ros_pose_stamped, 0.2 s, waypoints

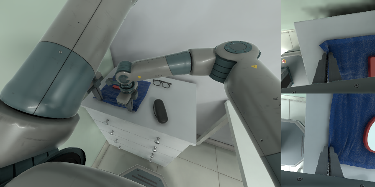R 430 203 856, 4 2 -100, 100 -3 4, 4. L 436 412 857, 4 -1 -100, 100 0 4, 5. Base. Camera 130 29 1352, 64 23 -73, 34 -94 0
right_pose: {position: {x: 0.4301, y: 0.2026, z: 0.8565}, orientation: {x: 0.719, y: 0.695, z: 0.022, w: 0.009}}
right_gripper: {position: 0.0037}
left_pose: {position: {x: 0.4359, y: 0.4123, z: 0.8565}, orientation: {x: 0.706, y: 0.708, z: 0.011, w: 0.018}}
left_gripper: {position: 0.0047}
base: {forward: 0.0000, left: 0.0000, turn_left: 0.000}

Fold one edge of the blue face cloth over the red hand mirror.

right_pose: {position: {x: 0.4454, y: 0.2031, z: 0.8892}, orientation: {x: 0.719, y: 0.695, z: 0.031, w: -0.002}}
right_gripper: {position: 0.0059}
left_pose: {position: {x: 0.4513, y: 0.4123, z: 0.8901}, orientation: {x: 0.706, y: 0.708, z: 0.016, w: 0.025}}
left_gripper: {position: 0.0061}
base: {forward: 0.0002, left: 0.0001, turn_left: 0.000}
